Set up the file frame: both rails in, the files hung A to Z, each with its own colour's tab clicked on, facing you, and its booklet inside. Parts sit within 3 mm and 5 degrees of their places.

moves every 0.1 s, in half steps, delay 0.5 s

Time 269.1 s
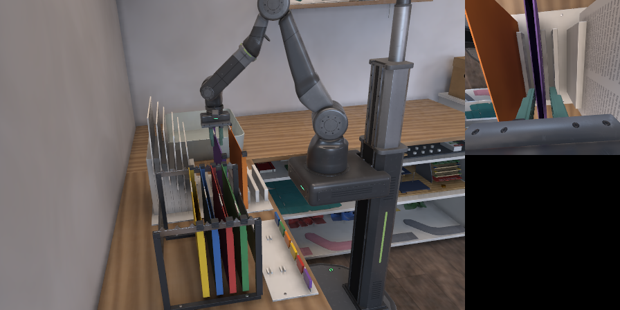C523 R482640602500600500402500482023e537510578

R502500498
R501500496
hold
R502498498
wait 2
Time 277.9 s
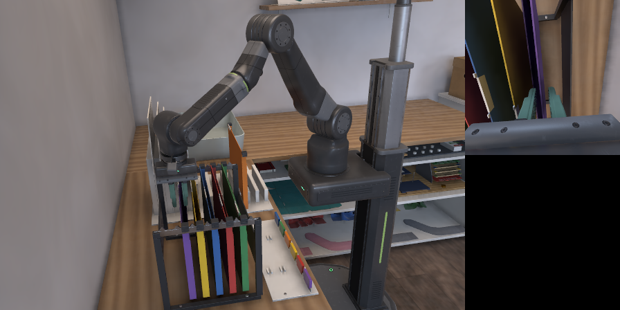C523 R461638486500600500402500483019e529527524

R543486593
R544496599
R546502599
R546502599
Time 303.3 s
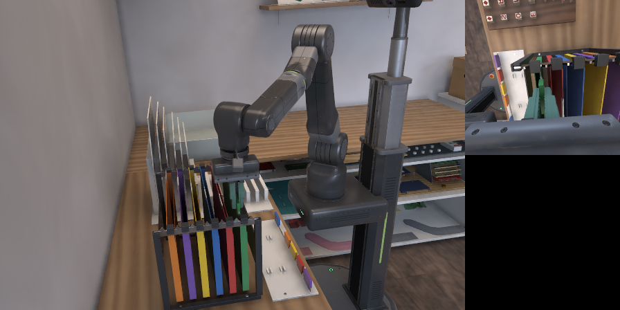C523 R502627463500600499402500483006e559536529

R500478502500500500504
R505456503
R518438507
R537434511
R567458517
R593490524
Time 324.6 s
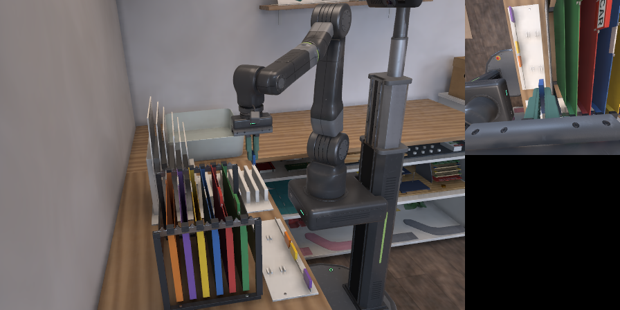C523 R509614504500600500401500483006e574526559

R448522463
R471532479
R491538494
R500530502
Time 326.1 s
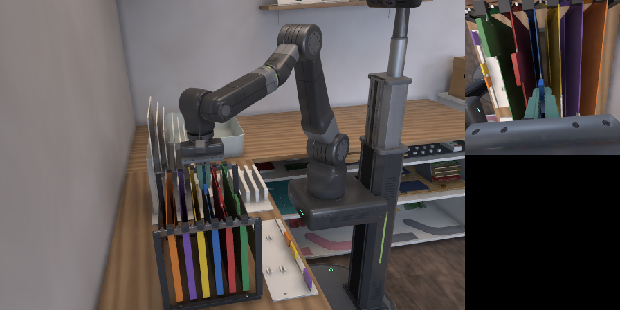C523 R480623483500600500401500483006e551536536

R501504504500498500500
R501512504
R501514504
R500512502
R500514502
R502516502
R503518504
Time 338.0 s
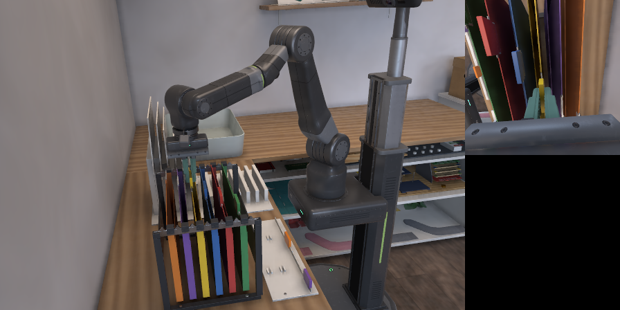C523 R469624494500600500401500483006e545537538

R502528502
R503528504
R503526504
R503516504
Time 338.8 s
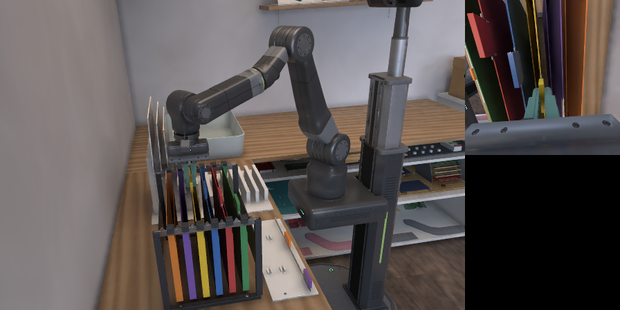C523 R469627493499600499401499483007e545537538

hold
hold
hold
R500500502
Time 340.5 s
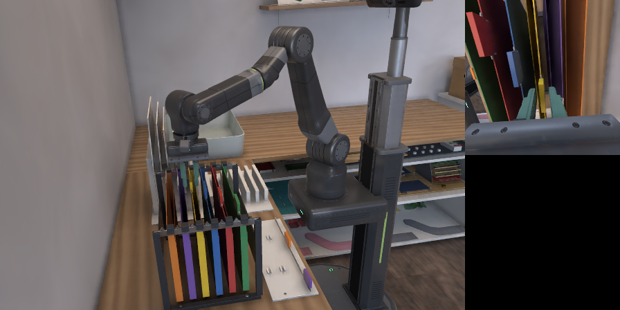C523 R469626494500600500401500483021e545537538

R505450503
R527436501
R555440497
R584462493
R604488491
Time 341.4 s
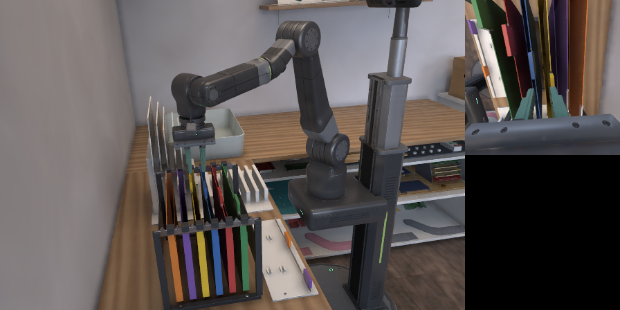C523 R476614493500600500401500483025e551534541

R614506489
R612512488
R607528483
R597546477
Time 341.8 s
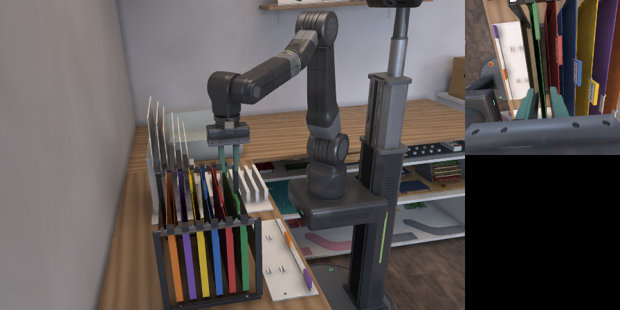C523 R503615491499600500401499483025e568528550

R579566468
R560582462
R541594459
R528600458
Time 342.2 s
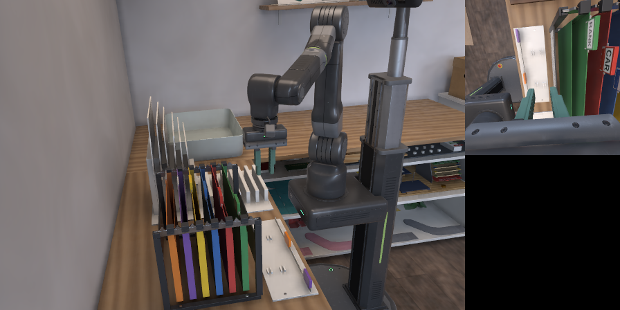C523 R524617488499600500401499483025e576526556

R520604457
R518604458
R518602458
R518602460
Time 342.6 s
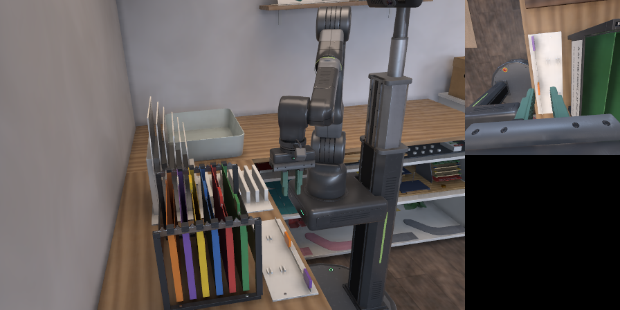C523 R541635480499600501401500483025e578527549

R516602460
R517598464
R513586473
R505572487
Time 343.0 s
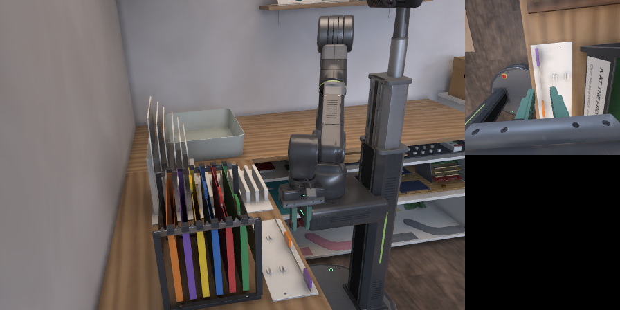C523 R545655472500600501401500483025e575531534

R501558496
R500544500
R500524502
hold
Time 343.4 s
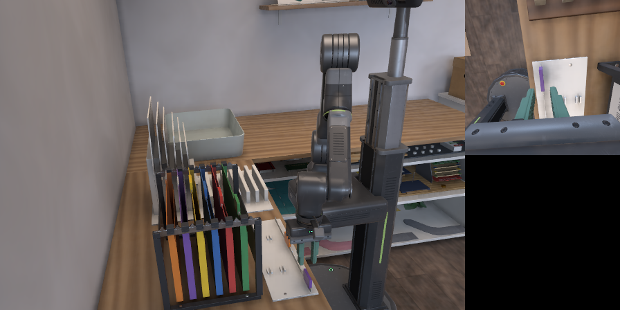C523 R549676463500600501401500483025e574541514

hold
hold
hold
hold
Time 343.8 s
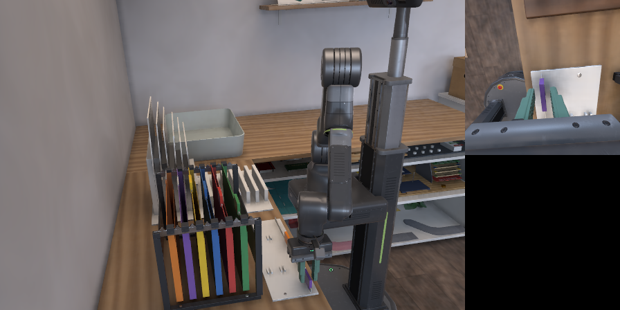C523 R549688462500600500401500483025e572550503

R498500500
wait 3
R500498502500500500474
hold
hold
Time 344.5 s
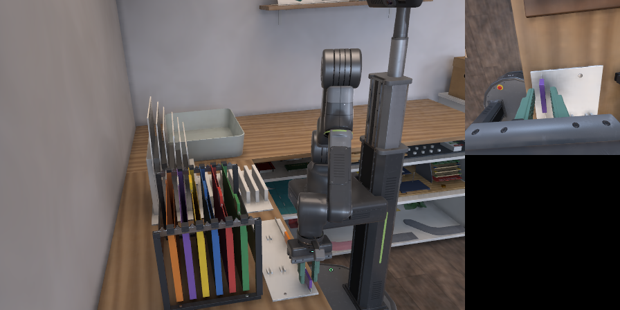C523 R549688462500600500401500483025e572550503

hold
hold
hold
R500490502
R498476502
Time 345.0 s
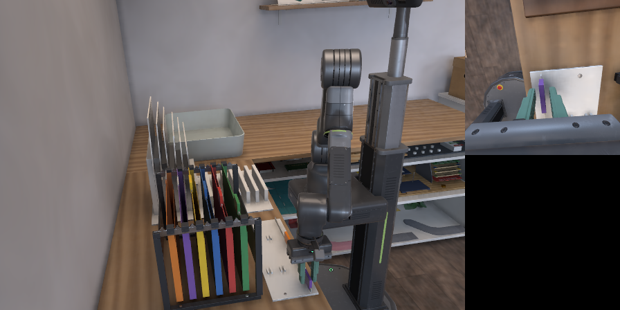C523 R549688462500600500401500483007e572550503

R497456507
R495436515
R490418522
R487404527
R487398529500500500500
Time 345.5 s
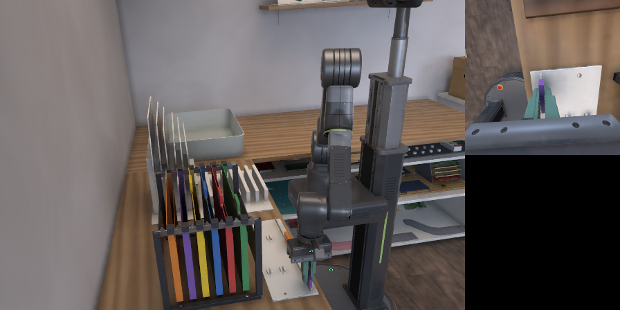C523 R549687462500600500401500483006e572549503

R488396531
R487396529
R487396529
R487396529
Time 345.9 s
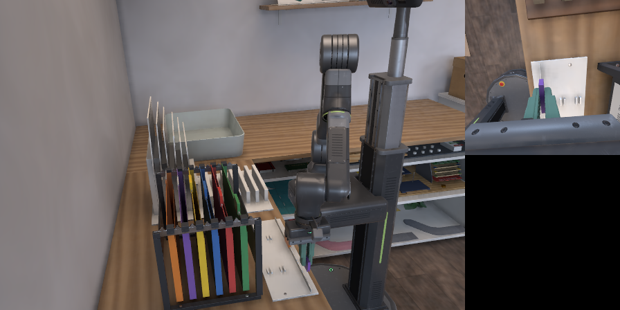C523 R547673465500600500401500483007e573542513

R485396529
R480398531
R468402533
R452414536
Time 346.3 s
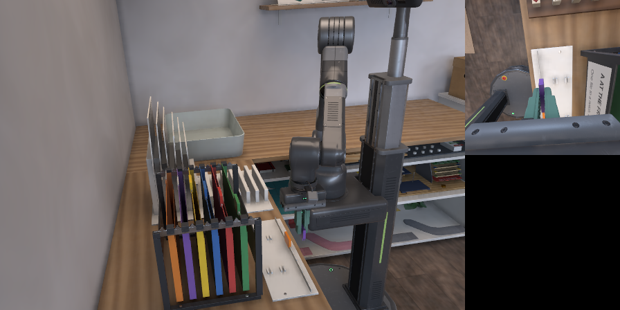C523 R544650471500600500401500483006e575532532

R432430538
R416450537
R403472536
R397488535
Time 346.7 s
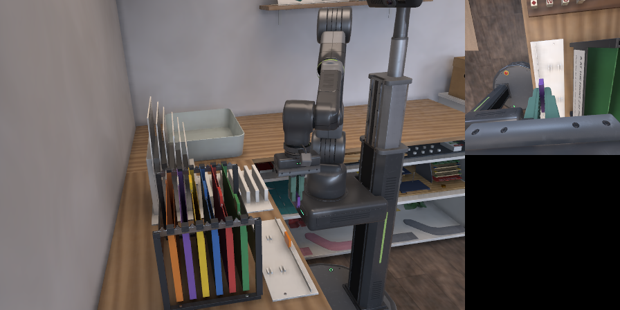C523 R540626478500600500401500483006e578526552

R396496533
R396500531
R396500531
R396500531
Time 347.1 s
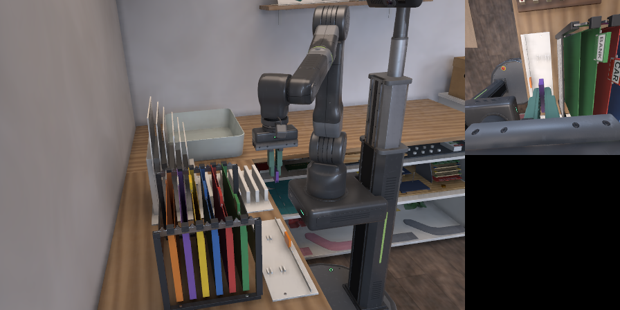C523 R526615485500600500401500483006e577526556

R396500531
R396500531
R396500533
R398498532
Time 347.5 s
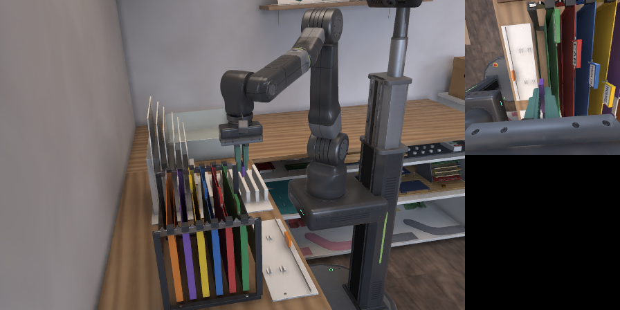C523 R503614491500600500401500483006e570527551

R400498530
R414508527
R439522520
R467532511
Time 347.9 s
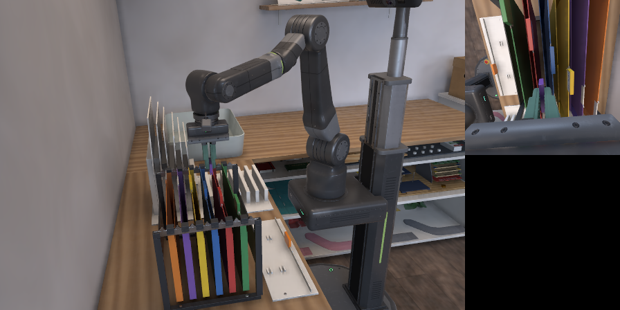C523 R481614497500600500401500483006e558531546

R489538504
R500532502
hold
R502502502
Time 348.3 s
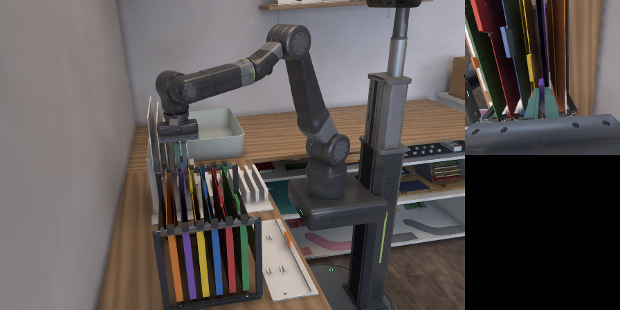C523 R460617503500600500401500483006e542538541

hold
hold
hold
hold
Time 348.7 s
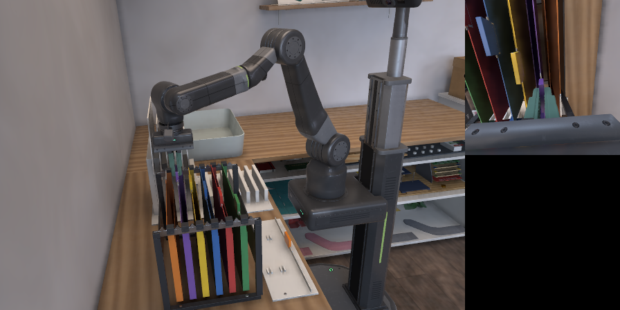C523 R458623504500600500401500483006e540539540

R504498501
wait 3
R501504504500498500500
R501510504
R501512504
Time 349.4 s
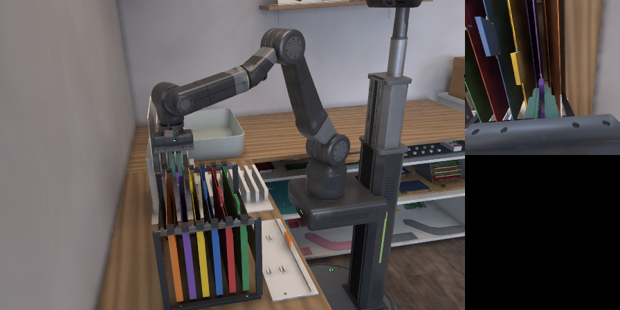C523 R458623504500600500401500483006e540539540

R502512502
R502514502
R502516502
R502522502
R502528502
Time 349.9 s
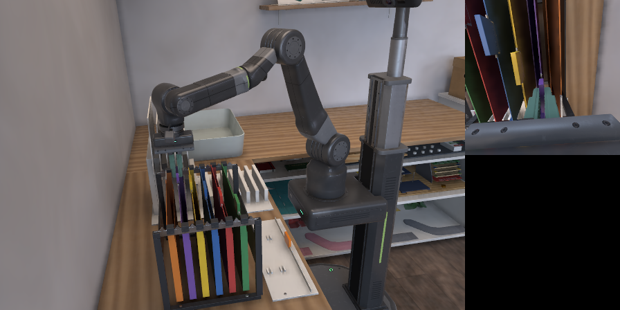C523 R458624504500600500402500482006e539539540

hold
hold
R502516502
R502506502
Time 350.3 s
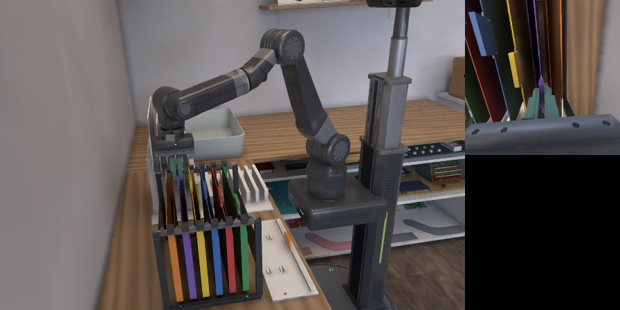C523 R458626504499600500402499482006e539539540

R502496502
R502486502
R502484502
hold
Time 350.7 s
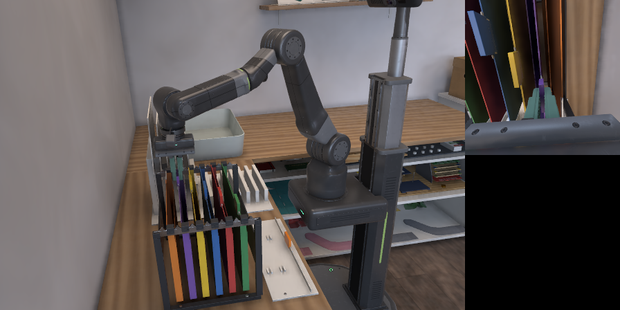C523 R458626504499600500402499482007e539539540

hold
hold
R502502502
R502506502
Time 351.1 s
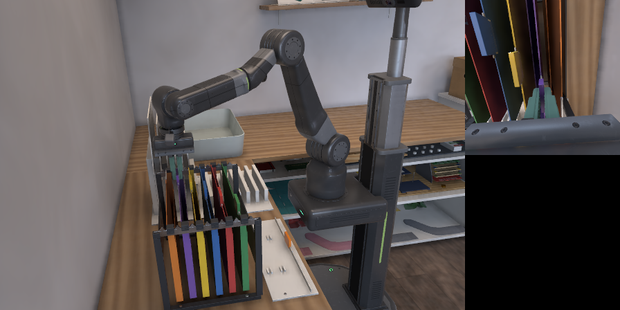C523 R458625504500600500402500482007e539539540

R500508502
R500508502
hold
R502500502498500500515
R502502502
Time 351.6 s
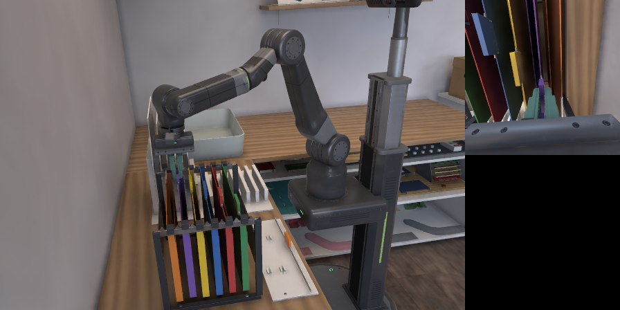C523 R458625504500600500402500482006e539539540

hold
hold
hold
hold
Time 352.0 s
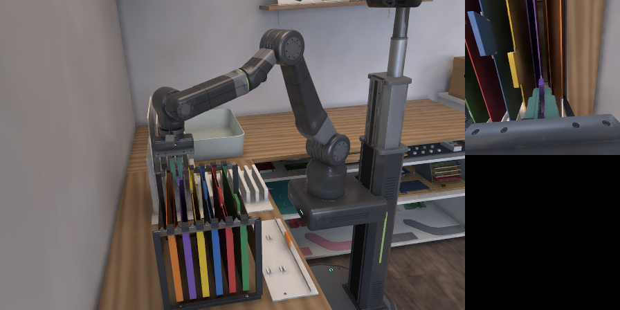C523 R458626504500600500402500482006e539539540

hold
hold
R502474502500500500504
R507450503
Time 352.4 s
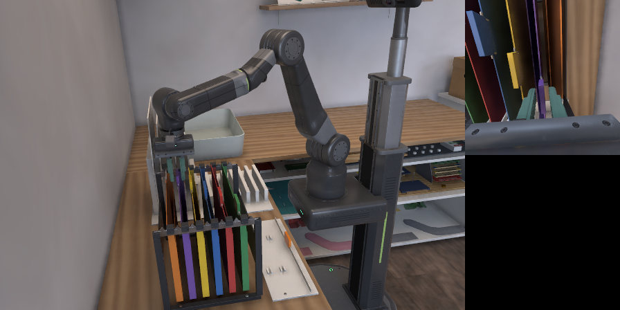C523 R458627504500600500402500482021e539539540

R527436505
R553440508
R584462512
R607490513
R615504514
R615504514
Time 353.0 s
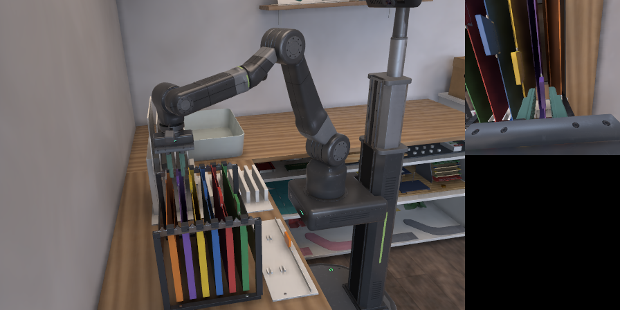C523 R458622504500600500402500482026e540538541

R615504516
R615504516
R615504516
R615506514
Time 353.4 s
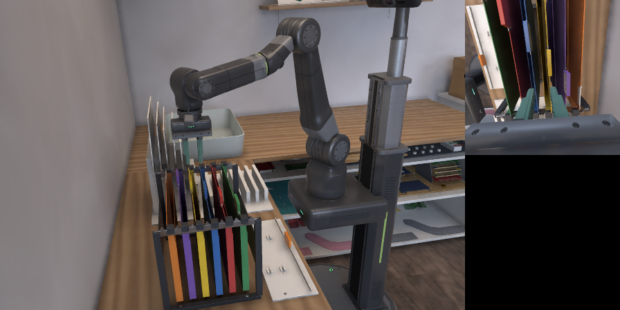C523 R478614506500600500402499482025e558530550

R613516512
R608528511
R595552508
R580574502
